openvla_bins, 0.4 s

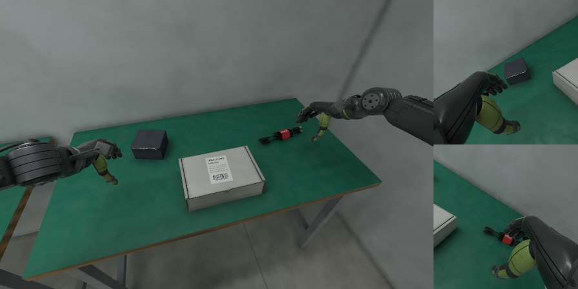R 309 -54 682, -21 65 73, -31 -75 58, 72, tips 15 3 125, 21 90 125, 4 90 125, -13 91 122, -28 93 108. L -286 63 563, 16 58 80, 21 77 -60, 73, tips 15 -3 125, 21 -91 125, 4 -91 126, -13 -91 122, -27 -91 109. Base. Head -3 44. Camera 634, 0 -71 -70

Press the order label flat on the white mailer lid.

127 127 128 128 128 128 191 128 128 128 128 128 128 128 128 128 128 128 128 128 128 128 128 128 128 128 128 128 192 128 128 128 128 128 128 128 128 128 128 128 128 128 128 128 128 128 128 128 128
